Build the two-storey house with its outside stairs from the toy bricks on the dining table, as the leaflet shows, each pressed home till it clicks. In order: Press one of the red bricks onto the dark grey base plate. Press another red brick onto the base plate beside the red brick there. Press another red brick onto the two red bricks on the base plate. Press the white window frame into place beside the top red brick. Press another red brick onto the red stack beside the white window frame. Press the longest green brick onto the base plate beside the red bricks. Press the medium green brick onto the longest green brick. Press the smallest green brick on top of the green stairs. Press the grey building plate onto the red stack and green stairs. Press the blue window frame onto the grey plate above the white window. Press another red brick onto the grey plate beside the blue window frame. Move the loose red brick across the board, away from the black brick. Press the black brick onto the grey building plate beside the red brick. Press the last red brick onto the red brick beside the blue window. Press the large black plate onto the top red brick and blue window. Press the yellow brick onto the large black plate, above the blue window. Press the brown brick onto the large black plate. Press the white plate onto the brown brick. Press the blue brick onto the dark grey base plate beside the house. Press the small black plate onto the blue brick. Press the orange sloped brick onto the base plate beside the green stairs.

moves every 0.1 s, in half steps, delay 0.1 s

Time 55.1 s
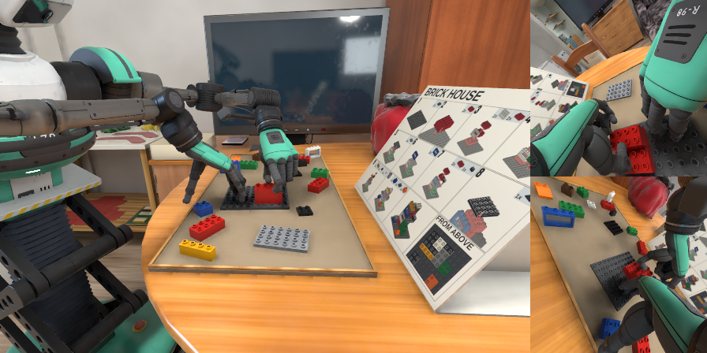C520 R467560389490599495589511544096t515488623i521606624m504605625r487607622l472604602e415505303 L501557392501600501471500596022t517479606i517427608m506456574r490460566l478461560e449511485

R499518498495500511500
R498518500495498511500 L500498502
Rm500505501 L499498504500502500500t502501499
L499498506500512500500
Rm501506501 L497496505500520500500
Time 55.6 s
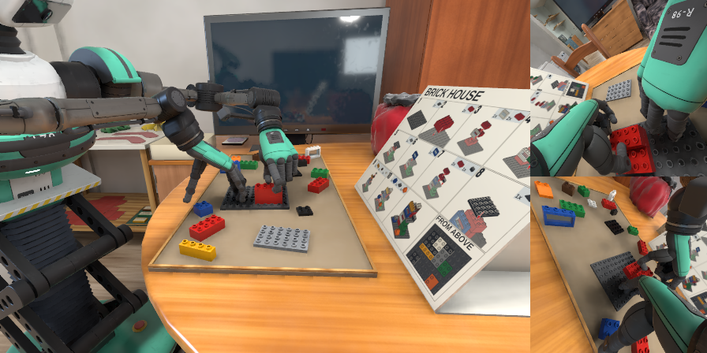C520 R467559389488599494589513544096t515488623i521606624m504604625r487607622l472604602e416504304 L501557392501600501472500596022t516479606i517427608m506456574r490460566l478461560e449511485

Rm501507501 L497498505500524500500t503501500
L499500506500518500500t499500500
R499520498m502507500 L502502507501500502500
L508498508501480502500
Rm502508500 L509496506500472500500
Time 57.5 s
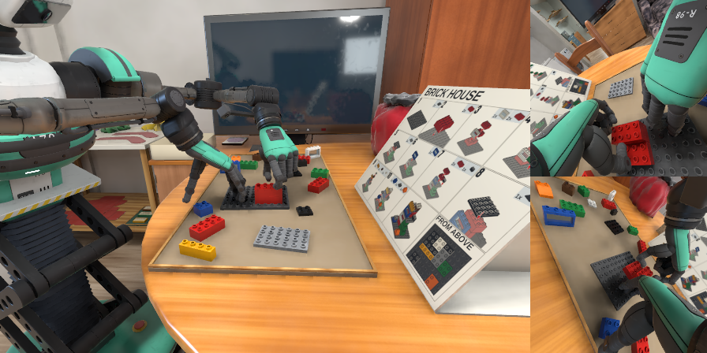C520 R467559389489599494589513544096t515488623i521606624m504605625r487607622l472604602e416505304 L502556395501600501468499595022t516479607i517427608m506456574r490460566l478461560e448509486

R497480462499506506500 L505478505t500497499i500502499
R498468432500510502500m500506499 L514476528500496498500t501493498i501507498m500500498r500500498l501500498
R493462410503512497500m499494500 L521482557501494496500t500499500i500501500m500500501r500500501l501500500
R490466399503514495500m499491501 L529492583501494494500t501497499i501505499m500500499r500500499l500500499
R490472397504516493500 L536498597503492495500t500502501i500499501m500500501r500500501l500500501
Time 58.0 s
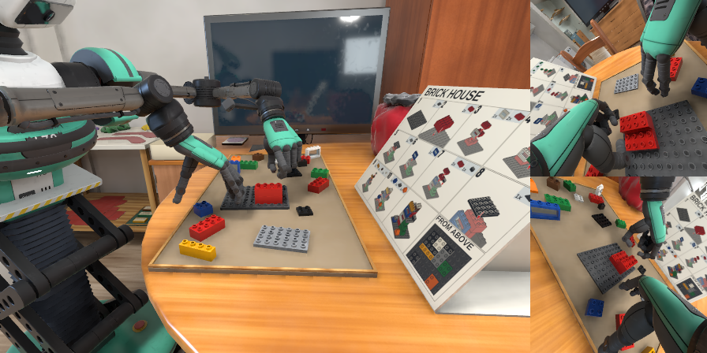C520 R466553375489599496592511537096t515488623i521606624m504611625r487607622l472604602e410502294 L505552402503600501465500594015t517474606i517432607m506456574r490460565l479461559e446507489

R492476397502516492500 L541502603503492495500t500499500i500502500
R492476397502516492500 L542504605503492495500t500501501i499498501
R492474399502514492500 L541504604504492493500
R492476405502514492500 L541502604504490493500t500501500
R493480420502512492500 L541504604504490493500
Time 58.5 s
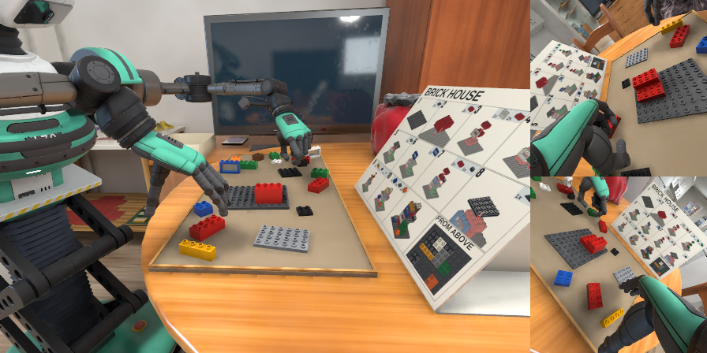C520 R464547349497600499597503525096t515488623i521606624m504607626r487607622l472604602e393500276 L516553428508600505459499591015t517474607i517432608m506456574r490460566l479461560e437504497

R496486441501510494500e453490474 L541504604503492495500
R498492467 L541504604503492495500
L542502605504490493500
L542504605504490493500
L541504603504492493500
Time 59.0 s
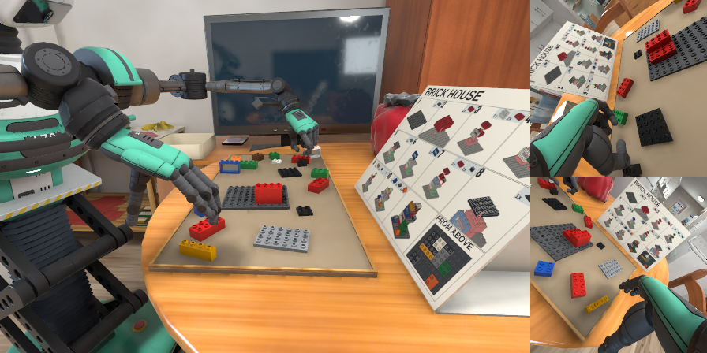C520 R463544339500600501598500519096t515488623i521606624m504607626r487607622l472604602e382499270 L526553455513599508451500587015t517475606i517431608m506456574r490460566l479461560e432501500

L541504603503492495500
L541502603504492493500
L540502600504490493500
L537504595506492493500
L532504580505494495500
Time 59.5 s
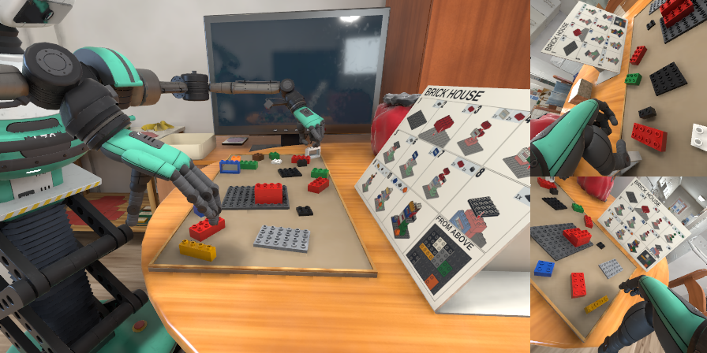C520 R463544339500600500598500519096t515488623i521606624m504607626r487607622l472604602e382499270 L536554478518598511446500584015t517475606i517431608m506456574r490460566l479461560e434502499

L524506561503494497500
L512508534
L505508512
L500506500
L500506500
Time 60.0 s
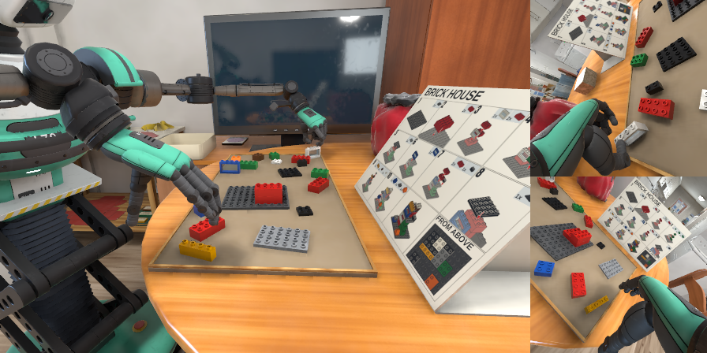C520 R463544339500600500598500519096t515488623i521606624m504607626r487607622l472604602e382499270 L541556491519597513442500582015t517475606i517431608m506456574r490460566l479461560e438505496

hold
L500502500
hold
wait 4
L496498499
hold
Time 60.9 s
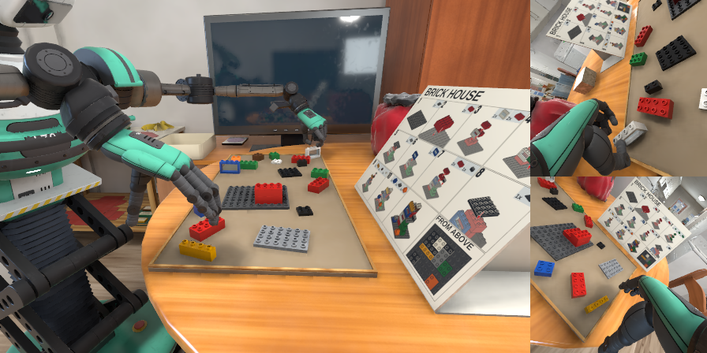C520 R463544339500600500598500519096t515488623i521606624m504607626r487607622l472604602e382499270 L541557491519597514442500582015t517475606i517431608m506456574r490460566l479461560e438505496

hold
hold
L498504500t500498500i500502500
L498510501500500498500t501495500i501505500
L498512501
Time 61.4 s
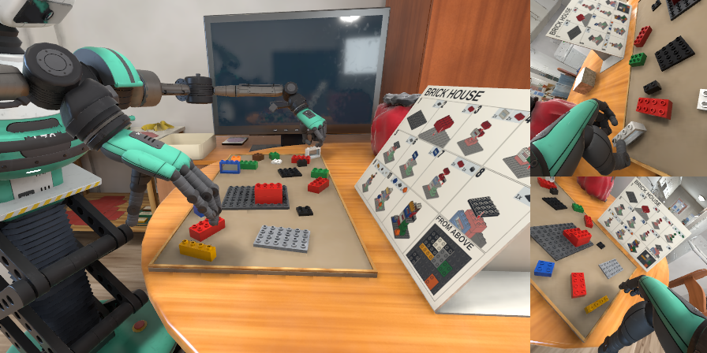C520 R463544339500600500598500519096t515488623i521606624m504607626r487607622l472604602e382499270 L541557491519597514442500582014t517474606i517433608m506456574r490460566l479461560e438505496

L498510500t500497500i500505500
L498506500t500498500i500505500
Li501505500
L500500500t500498500i501505500
Lt500497500i501505500
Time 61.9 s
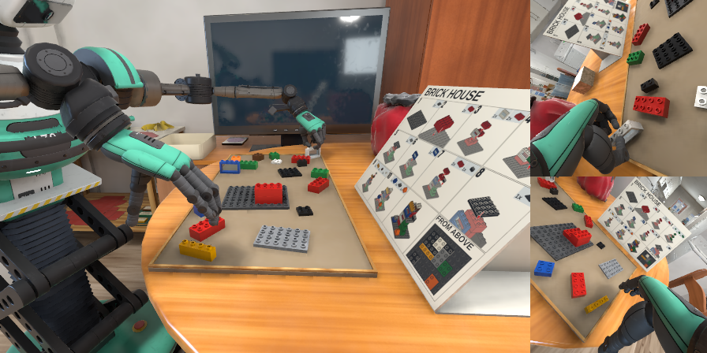C520 R463544339500600500598500519096t515488623i521606624m504607626r487607622l472604602e382499270 L540559492520597514442500582005t518469606i518440608m506456574r490460566l479461560e437505497

Lt500496500i500505500
Lt500496497i500504497m500500499r500500499l500500499
R500500500 Lt501491495i502509494m500500497r500500497l500500497
Lt502486492i503513491l501500497
Lm500500497r500500497
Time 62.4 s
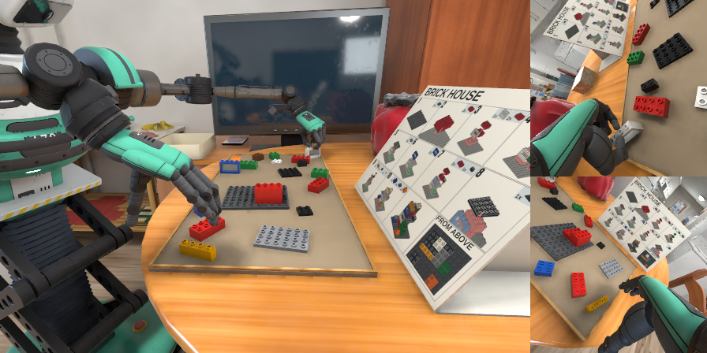C520 R463544339500600500598500519096t515488623i521606624m504607626r487607622l472604602e382499270 L540559491520597514442500582003t518468607i519442608m507456572r490460564l479461558e437505497

Lt501485492i503515491m500500497r500500497l501499497
Lm500500497
Lm500500497r500500497l500500498
Lm500500497r500499497l500500498
L499484498
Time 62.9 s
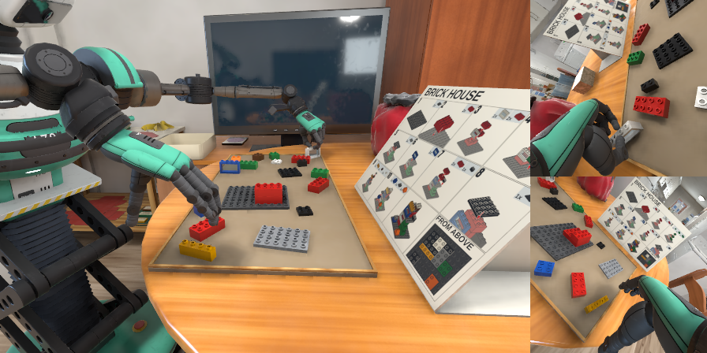C520 R463544339500600500598500519096t515488623i521606624m504607626r487607622l472604602e382499270 L540559491520597514442500582003t518468607i518442608m507456568r490460560l479460554e437505497

L496454491500502500500m500500497r500499498l500499498
L485436470500506500500
L469444439500514500500
L457466413500518500500m500499498r499499499l500499499
L454484402500520500500
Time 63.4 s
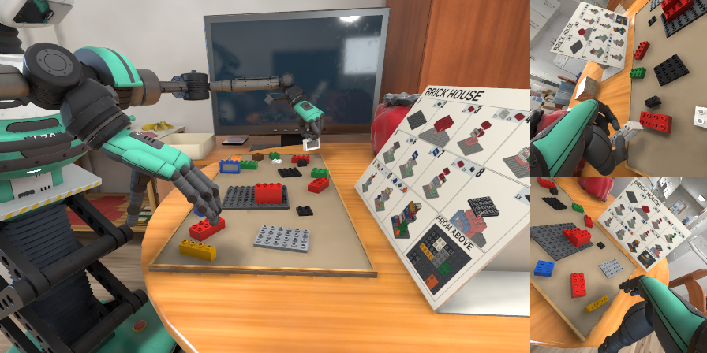C520 R463544339500600500598500519096t515488623i521606624m504607626r487607622l472604602e382499270 L536548483521597513447500585003t518468608i518442608m507456564r490459557l479459552e434502499

L452494400498520500500
L452498400498522501500
L452500400498522501500
L453500398500522502500
L453500398500520500500
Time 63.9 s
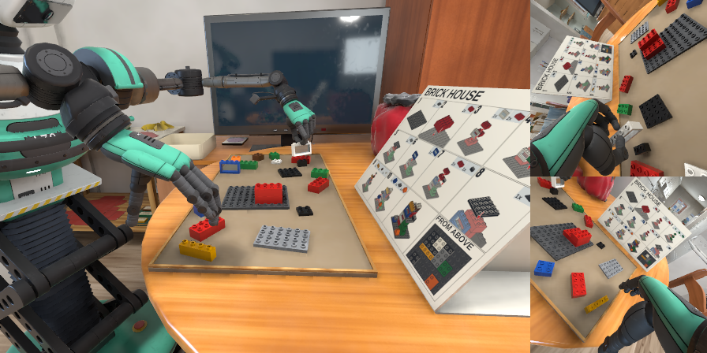C520 R463544339500600500598500519096t515488623i521606624m504607626r487607622l472604602e382499270 L525547458523597509464500593004t518468608i518442608m507455562r490458556l478459551e428498502

L453500398498520500500
L452500400498522501500
L452500400500522502500
L453498398500522500500
L452500400498520500500
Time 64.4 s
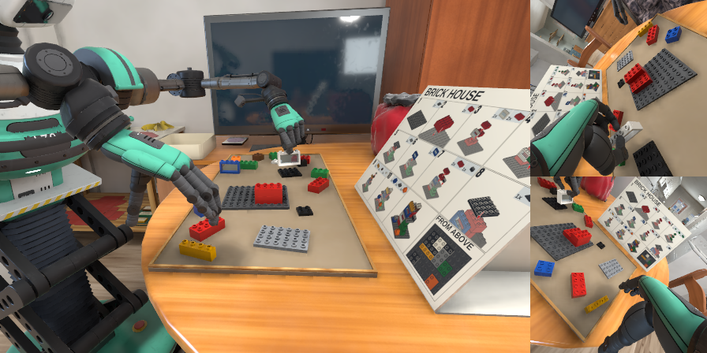C520 R463544339500600500598500519096t515488623i521606624m504607626r487607622l472604602e382499270 L513547432524597505481500598004t518468608i518442608m507455562r490458556l478459551e430500501

L452500400498520500500e529516484
L454500402500520502500e534512479
L461500414500518500500
L469506433500514500500
L477510457500510500500
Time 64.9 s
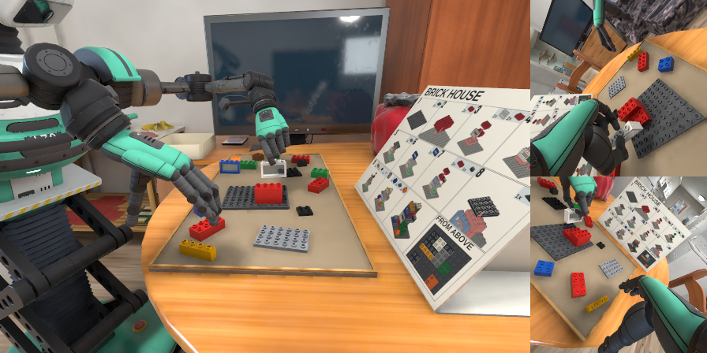C520 R463544339500600500598500519096t515488623i521606624m504607626r487607622l472604602e382499270 L502548408525597501498500600004t518468608i518442608m507455562r490458556l478459551e438503496

L490510481
L497508495
L500508500
hold
hold
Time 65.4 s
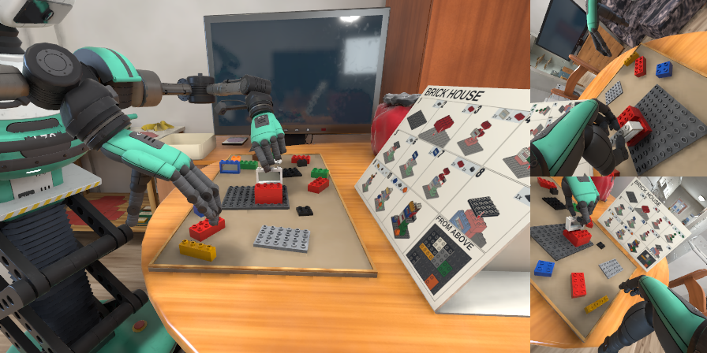C520 R463544339500600500598500519096t515488623i521606624m504607626r487607622l472604602e382499270 L500550404525597500501500600004t518468608i518442608m507455562r490458556l478459551e440505494

L500500502
hold
hold
hold
L499502498506500501500
L499502498514500501500t501484490i503514492r500499499
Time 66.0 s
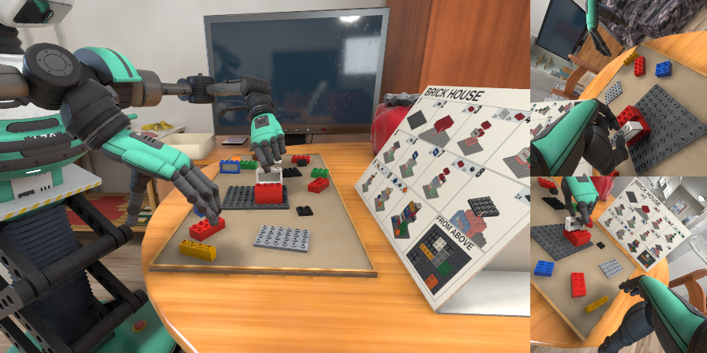C520 R463544339500600500598500519096t515488623i521606624m504607626r487607622l472604602e382499270 L500550404525597500501500600004t518468608i518442608m507455562r490458556l478459551e440505495

L497502497518498502500
L499502498518498502500
L499504498512498501500
L499506496
L497504497
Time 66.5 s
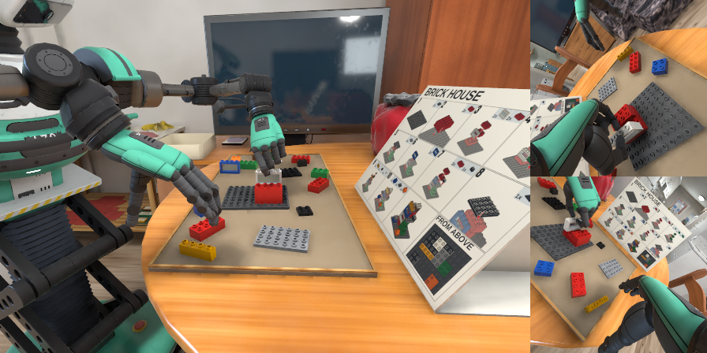C520 R463544339500600500598500519096t515488623i521606624m504607626r487607622l472604602e382499270 L499551404523597512500488599004t517468608i518442608m507455562r490457556l478459551e444506491

L497504497
L500504498
L505504497
L500504498
L496506499
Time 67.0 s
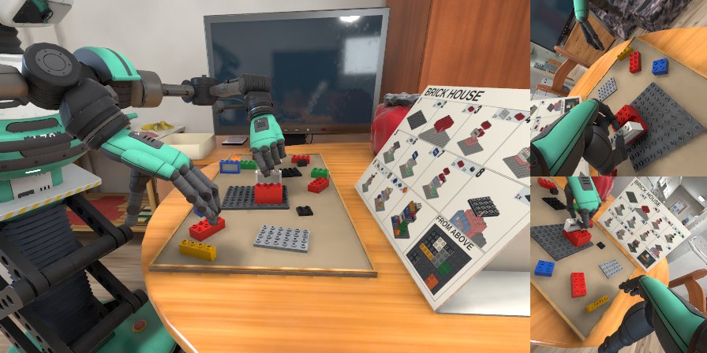C520 R463544339500600500598500519096t515488623i521606624m504607626r487607622l472604602e382499270 L499552403523596512500487599004t517468607i518442609m507455562r490457556l478459551e445506491

L497504503
L501504504
L501510504
L501518504502500500500
L501524506504500501500
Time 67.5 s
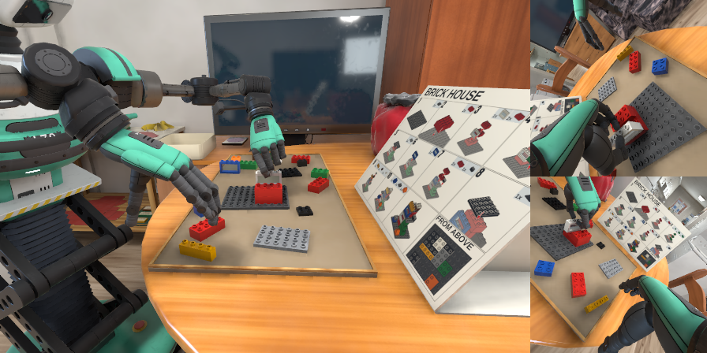C520 R463544339500600500598500519096t515488623i521606624m504607626r487607622l472604602e382499270 L499552404524596512500488599004t517468607i518442609m507455562r490457556l478459551e444506491

L501526504
L500524502
L500524498t502485492i503515492
hold
hold
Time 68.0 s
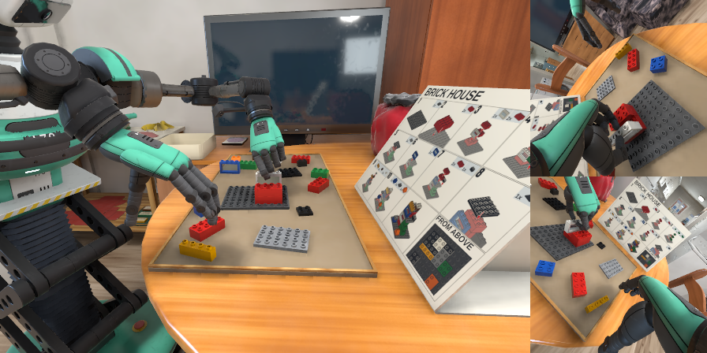C520 R463544339500600500598500519096t515488623i521606624m504607626r487607622l472604602e382499270 L499553404524596513499486599004t517468607i518442608m507455562r490457556l478459551e445507491

hold
L500514500t501492496i501508496
L500506502498502501500t500499500i500501500
L500498502t500501500i500499500
L500492500t500502500i500498500
Lt500504501i500497500
L500494500t500505500i499494500m500501502r500501502l500501501
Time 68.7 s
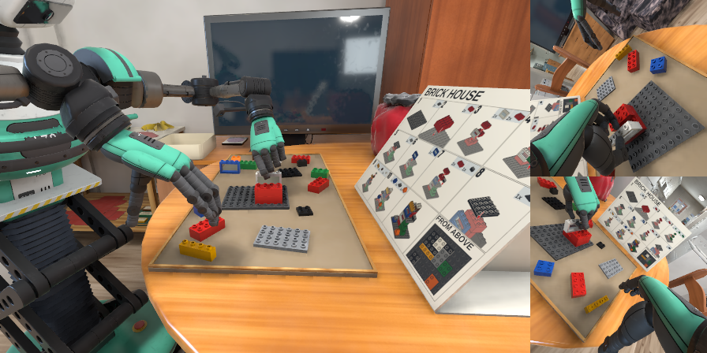C520 R464544339500600500598500519096t515488623i521606624m504607626r487607622l472604602e382499270 L499553404524596512500487599006t517469607i518441608m507455562r490457556l478459551e444507491

Li499494500m500501506r500501504l500501503
Lt500501499
Li500498500m500500506r500501506l501501505
L500492500t500504500i500495500m500500506
L498480500t499506501i499493500r500501505l500500503
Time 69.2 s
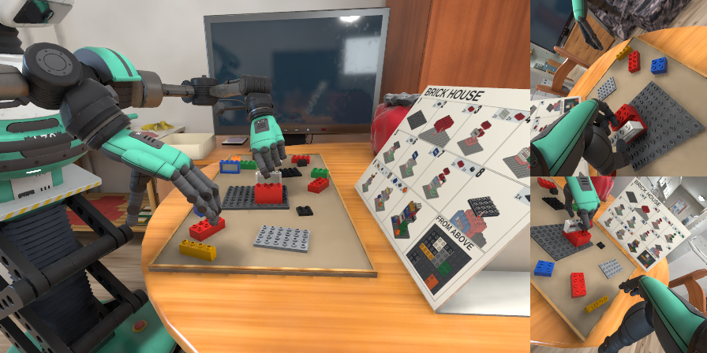C520 R463544339500600500598500519096t515488623i521606624m504607626r487607622l472604602e382499270 L499552404524596512500487599013t517473607i517434608m507456569r490459561l478460555e444506491

L504476501500490502500t499505500r500500502l500500502
L510482502498476501500m500500501r500500502l500500502
L519490505496460501500
L523496508494448501500
L527502509493442502500
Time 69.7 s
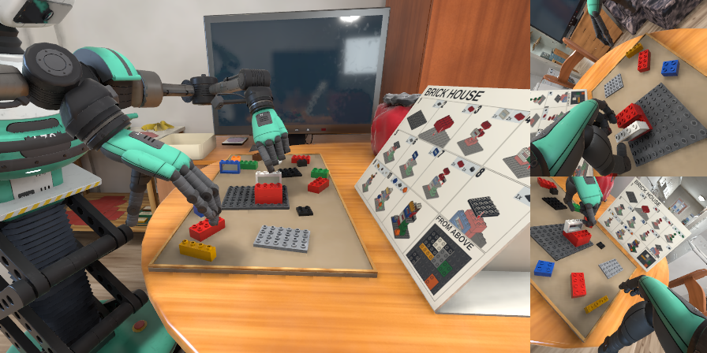C520 R463544339500600500598500519096t515488623i521606624m504607626r487607622l472604602e382499270 L501548405521597514486489598022t516479607i516427608m507456574r490459566l478460559e444506491

L527504509493440502500
L527504509495440503500
L527504509494440501500
L527504509494440501500
L527504509494440501500
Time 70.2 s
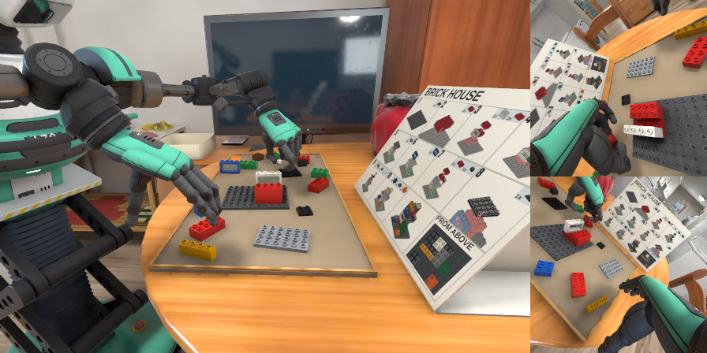C520 R463544339500600500598500519096t515488623i521606624m504607626r487607622l472604602e382499270 L508549407510598516439493579022t516479606i516427608m507456574r490459566l478460559e445506490

L527504509494440501500e516502483
L527504509494440499500
L527504509495440497500
L525504508495440497500
L526504510495440497500
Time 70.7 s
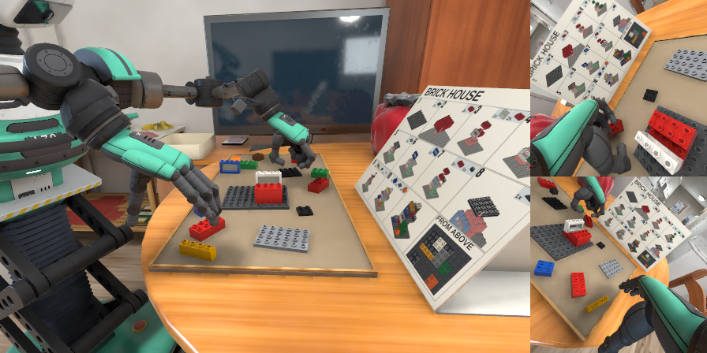C520 R463544339500600500598500519096t515488623i521606624m504607626r487607622l472604602e382499270 L514550409502599513408497538022t516479606i516427608m507456574r490459566l478460559e449508486

L526504510497440497500
L525504508497440497500
L525504508495440495500
L525504508495440495500e523506462
L525506508497440495500e524504459
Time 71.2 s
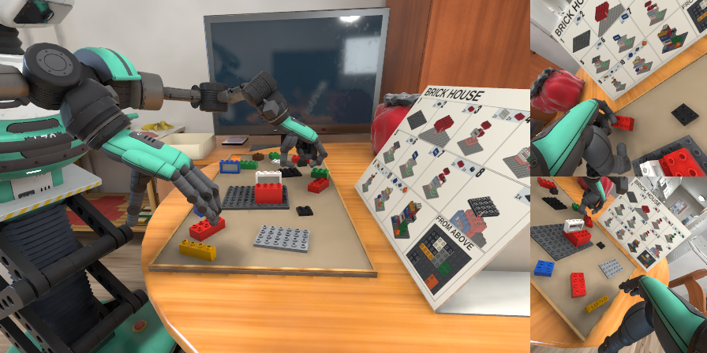C520 R463544339500600500598500519096t515488623i521606624m504607626r487607622l472604602e382499270 L521551411499600508401500486022t516479606i516427608m507456574r490459566l478460559e455511478

L525504508498442493500
L525508508498442493500
L525510508498442493500
L523512508497442495500
L518518509497450495500
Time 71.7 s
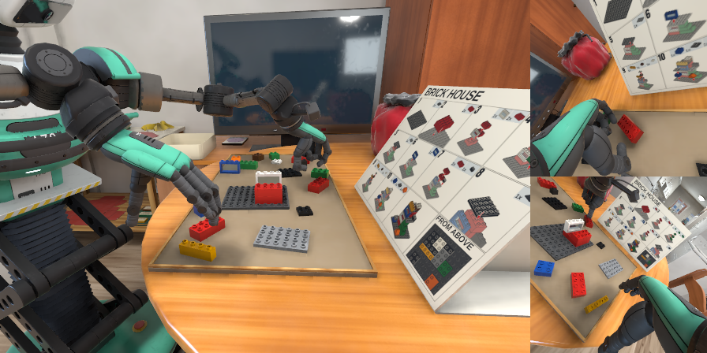C520 R463544339500600500598500519096t515488623i521606624m504607626r487607622l472604602e382499270 L527553413500600504421503439022t516479606i516427608m507456574r490459566l478460559e460513467

L513530505499464496500
L507532504500480498500
L504522501500492498500
L500512500
hold
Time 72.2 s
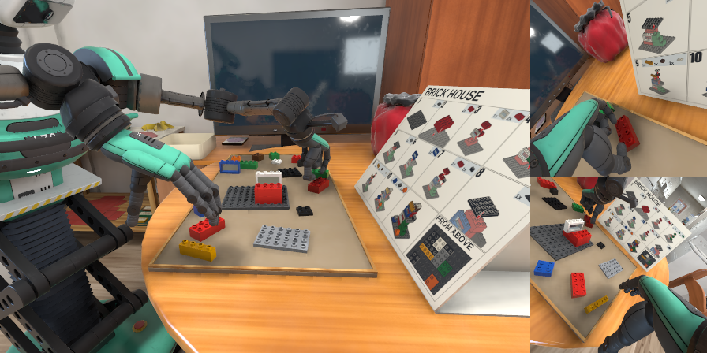C520 R464544339500600500598500519096t515488623i521606624m504607626r487607622l472604602e382499270 L531559415502600503441503419022t516479606i516427608m507456574r490459566l478460559e462517460

L500504502
hold
L500502500
hold
hold
hold
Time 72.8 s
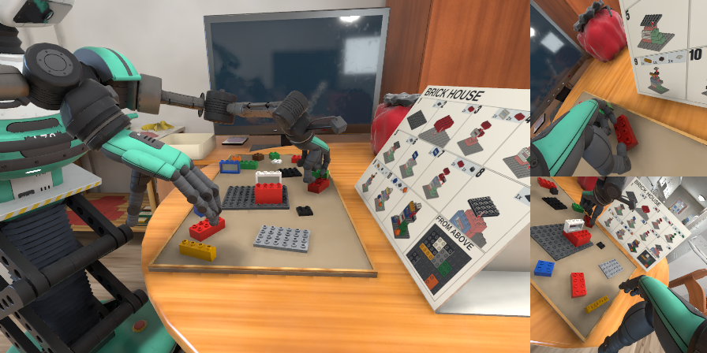C520 R463544339500600500598500519096t515488623i521606624m504607626r487607622l472604602e382499270 L531561414502600503441504419022t516479606i516427608m507456574r490459566l478460559e462517460

L500506502
L500512502
L500516502
L500514500
hold
L500504500
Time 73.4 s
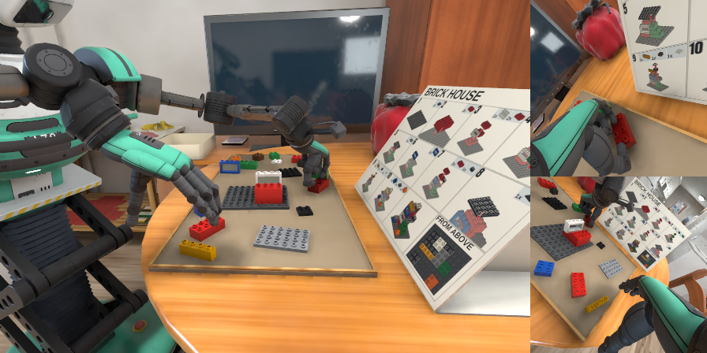C520 R463544339500600500598500519096t515488623i521606624m504607626r487607622l472604602e382499270 L531564415502600503441504419022t516479606i516427608m507456574r490459566l478460559e462518460

Lt501500500
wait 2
Lt501495500i501505500
L500500500
Li500500499
Lt500501500i500501499
Lt500498499i500504498m500500499r500500498l501500499
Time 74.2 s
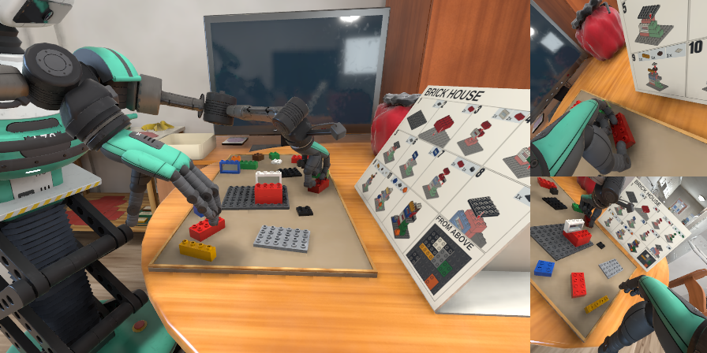C520 R463544339500600500598500519096t515488623i521606624m504607626r487607622l472604602e382499270 L531564415502600503441504419019t517477606i517429608m507456574r490459566l478460559e462518460

Lt501497499i501507498m500500497r500500497l501500497
Li501506499r500500497
Li500504499m500500497r500500497l501500498
Lt500497499m500500497r500500497l500500498
Lt500498500i500502500m500500497r500500497l500500498
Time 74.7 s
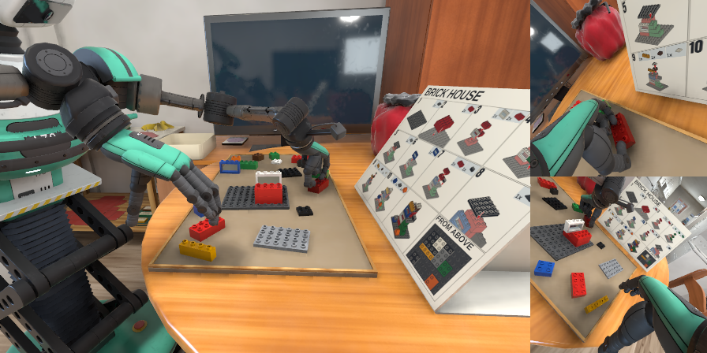C520 R463544339500600500598500519096t515488623i521606624m504607626r487607622l472604602e382499270 L531564415502600503441503419019t517477606i517429608m507456571r490460563l479460556e462518460

Lm500500497r500499498l500499498
L500496500i500503499
L500468500t500497499r500499499e503482503
L498436500t500498499e505470505
L489408495500508500500
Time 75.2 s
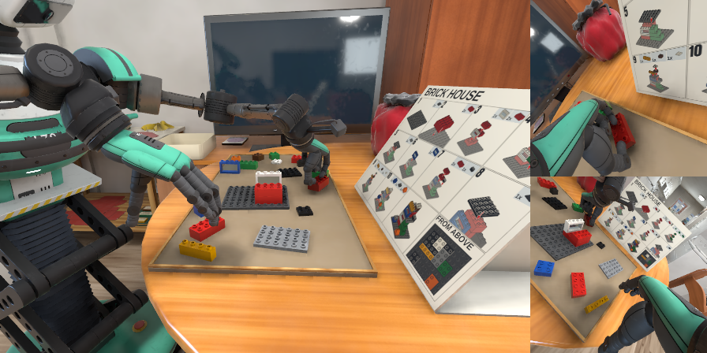C520 R464545339500600500598500519096t515488623i521606624m504607626r487607622l472604602e382499270 L531560415502600503441504419019t517477606i517429608m507456567r490459559l479459554e462517460

L476404488500518502500
L457424475500536502500m500500501l500500501
L436454466500550500500
L425482459500556500500t500497499i501503499m500499500l501500500
L424494459500558502500i501504499m500499498r500499499l500500499
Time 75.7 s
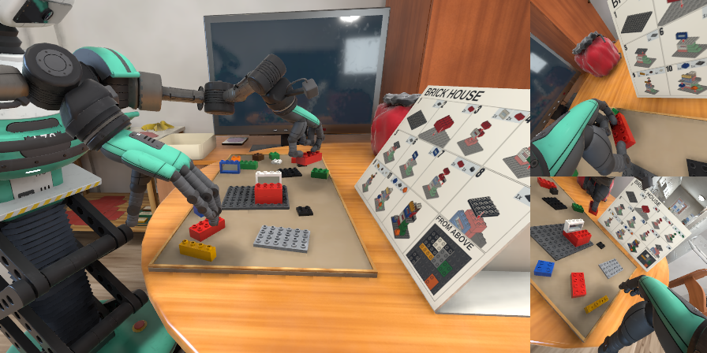C520 R463544339500600501598500519096t515488623i521606624m504607626r487607622l472604602e382499270 L521542409503600502421504439019t517477606i517429608m507456567r490459559l478459554e461511466

L426500457498560501500t500496499i501505498r499499498l500500498e479494542
L426500457498560501500m500500497e480492540
L427504460498558501500t500495499r500499498l500499498e479494534
L431510461500554502500e480498530
L449524471500540502500
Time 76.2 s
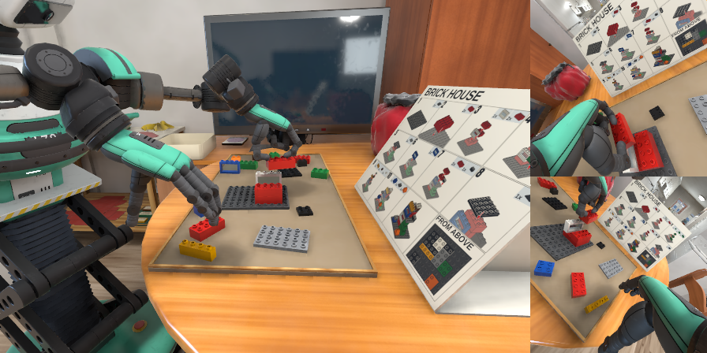C520 R463544339500600500598500519096t515488623i521606624m504607626r487607622l472604602e382499270 L502543399504600500401504485019t517477606i517429608m507456564r490457557l478459552e456510476

L467536482498526501500t500496499m500499499
L485532492
L497518497500504500500t500497499i500503499
L500508500t500498499i500502499m500501502r500501501l501501501
L500506500500500500500m500501503r500501502l501501502
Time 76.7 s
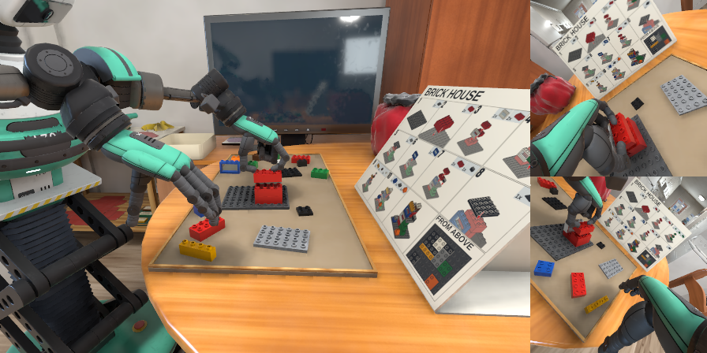C520 R464544339500600500598500519096t515488623i521606624m504607626r487607622l472604602e382499270 L497549395503600500400503501020t516477607i517429607m507455563r490457556l478458551e454511479

Lm500501503r500501503
Lm500500502l500500502
hold
hold
L500504498500502502500
L501510496
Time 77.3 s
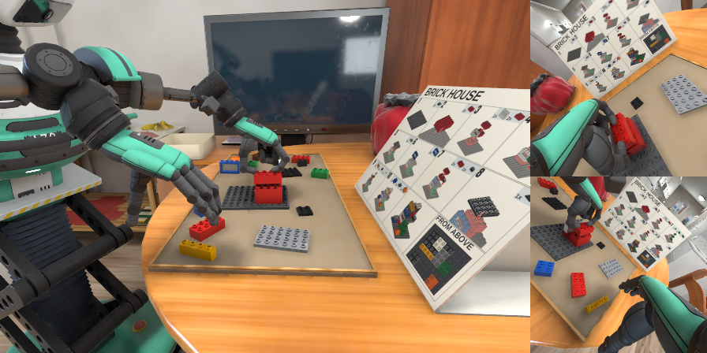C520 R463544339500600500598500519096t515488623i521606624m504607626r487607622l472604602e382499270 L497549395503600499400503501019t516477606i517429607m507456566r490458560l478459554e453512479

L500512498500502502500
L500510500
Lm500501501l501501500
L498502500
Lm500500501
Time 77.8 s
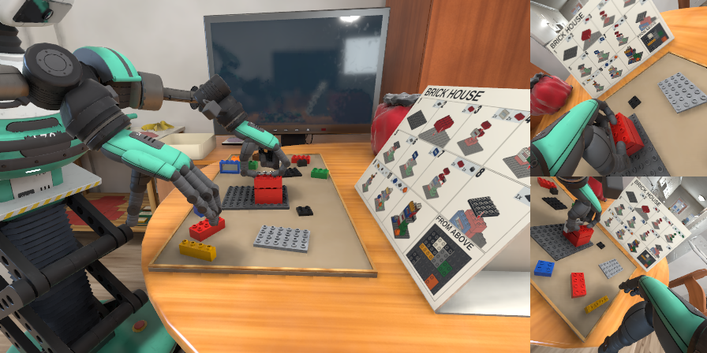C520 R463544339500600500598500519096t515488623i521606624m504607626r487607622l472604602e382499270 L497552395502600499400502502019t516477606i517429607m507456567r490458560l478459554e453512479

L500500498
L502500499
L504500501t501498499m500500499
L501502502l500499499
L499502506i500502500
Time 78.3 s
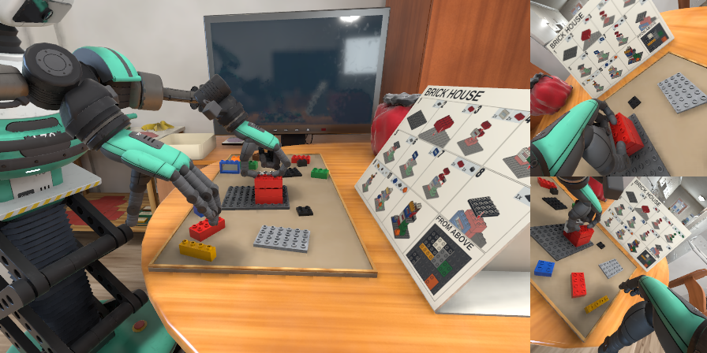C520 R463544339500600500598500519096t515488623i521606624m504607626r487607622l472604602e382499270 L497552395502600499400502502019t517477606i517429607m507456567r490458560l479460554e453512479

L495502503l500499500
L494502501i500503500
L499502498t500497499i500504499m500500499r500500499
L500502498i501505499m500500498r499499498l500500499
L502510499500500502500t501496499m500499498l500500498
